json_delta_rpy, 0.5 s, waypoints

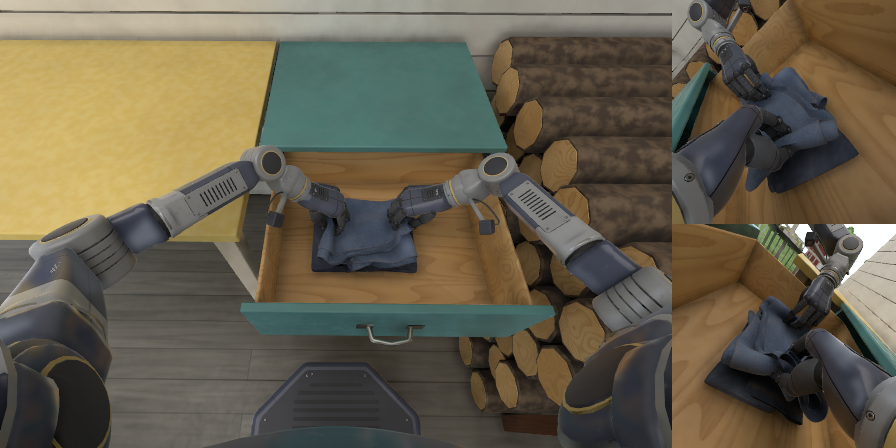R 487 -160 681, 1 24 -97, 2 97 24, 8, tips 18 38 124, 18 62 126, 3 60 125, -13 56 122, -27 55 109. L 485 14 681, -1 -5 -100, 2 100 -5, 3, tips 19 -41 123, 27 -59 125, 5 -59 125, -13 -54 122, -28 -55 109. Base. Head 0 58. Camera 103 -1 1313, 53 0 -85, 0 -100 0

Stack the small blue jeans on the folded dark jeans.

{"right": {"position": {"x": -0.1, "y": -0.9, "z": -10.1}, "rotation": {"roll": 1.0, "pitch": 0.1, "yaw": 0.1}, "grip": 0.00, "thumb": {"thumb_x": 4.1, "thumb_y": 39.6, "thumb_z": -23.3}, "index": {"index_x": 2.2, "index_y": -27.0, "index_z": -11.9}, "middle": {"middle_x": 1.5, "middle_y": -12.7, "middle_z": -5.9}, "ring": {"ring_x": 0.8, "ring_y": -2.0, "ring_z": -0.8}, "little": {"little_x": -0.3, "little_y": 0.4, "little_z": 0.0}}, "left": {"position": {"x": -0.2, "y": 0.3, "z": -11.1}, "rotation": {"roll": -0.2, "pitch": -0.2, "yaw": 0.0}, "grip": 0.00, "thumb": {"thumb_x": 1.9, "thumb_y": -37.6, "thumb_z": -23.3}, "index": {"index_x": -7.9, "index_y": 23.1, "index_z": -10.5}, "middle": {"middle_x": 0.4, "middle_y": 13.4, "middle_z": -6.2}, "ring": {"ring_x": 0.2, "ring_y": 1.1, "ring_z": -0.4}, "little": {"little_x": 0.0, "little_y": 0.1, "little_z": 0.0}}, "base": {"forward": 0.0, "left": 0.2, "turn_left": 0.0}, "head": {"pan": -0.1, "tilt": 0.0}}
